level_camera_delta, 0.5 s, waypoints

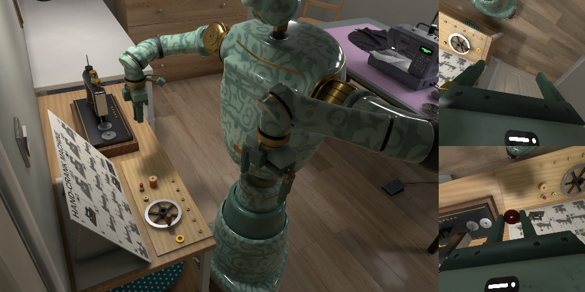R -239 704 1002, -1 100 -2, 46 -1 -89, 33. L 140 559 558, 0 100 0, 64 0 -77, 110. Base. Camera 940, 4 63 77, 100 -7 0

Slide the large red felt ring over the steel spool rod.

R383393602500499501491 L500500500 B500500500
